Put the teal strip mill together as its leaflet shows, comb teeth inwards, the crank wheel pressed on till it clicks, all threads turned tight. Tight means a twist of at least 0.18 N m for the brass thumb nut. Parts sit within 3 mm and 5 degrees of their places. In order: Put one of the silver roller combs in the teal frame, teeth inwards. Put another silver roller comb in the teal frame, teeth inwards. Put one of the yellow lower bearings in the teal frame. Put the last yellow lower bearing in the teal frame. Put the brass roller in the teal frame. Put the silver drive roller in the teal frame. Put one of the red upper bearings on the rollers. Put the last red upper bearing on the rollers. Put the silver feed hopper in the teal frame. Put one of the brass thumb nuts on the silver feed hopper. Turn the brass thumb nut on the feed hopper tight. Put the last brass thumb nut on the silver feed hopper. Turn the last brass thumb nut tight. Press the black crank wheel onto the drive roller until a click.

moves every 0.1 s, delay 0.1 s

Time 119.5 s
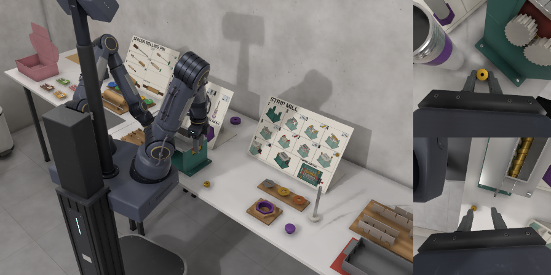C534 R493743587500600500537500593041e490626535 L450778648548588497494500400027e389659670

R515539471500491499500
R511537478500493499500
R507535484500495499500e540528505
R503528492500497499500
R501521497
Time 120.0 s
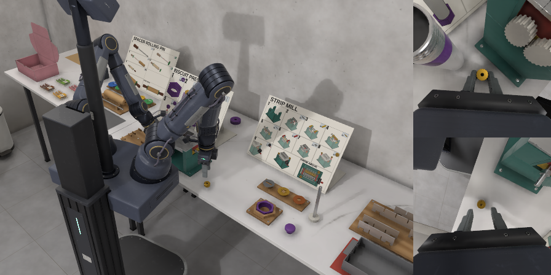C534 R501764574500600500523500597041e510637536 L450778648548588497494500400027e389659670

R500513499
R500506500
R500502500
hold
hold
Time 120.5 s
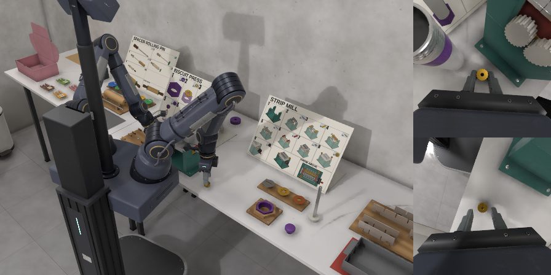C534 R501771573500600500522500597041e518644538 L450778648548588497494500400027e389659670

L499497499
L499492500
L499484500
L499477499
L499468497500501500500
